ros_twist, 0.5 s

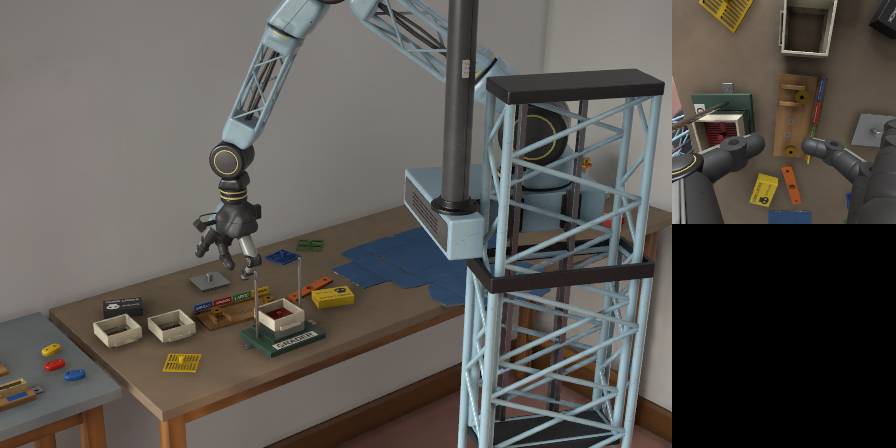R 348 573 121, 0 0 -100, 93 38 0, 43, tips 0 -35 159, 30 125 157, 0 31 160, -30 124 157. Base. Camera -1707 789 1078, 90 -20 -38, -21 -98 0

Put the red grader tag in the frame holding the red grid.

twist: {linear: {x: 0.091, y: 0.078, z: -0.092}, angular: {x: -0.01, y: 0.00, z: -0.06}}
gripper: {position: 0.021}
thumb: {thumb_x: 0.000, thumb_y: 0.017, thumb_z: 0.001}
index: {index_x: 0.000, index_y: 0.000, index_z: 0.000}
middle: {middle_x: 0.000, middle_y: -0.020, middle_z: 0.000}
ring: {ring_x: 0.000, ring_y: 0.000, ring_z: 0.000}
cmd_vel: {linear: {x: 0.000, y: 0.000}, angular: {z: 0.000}}
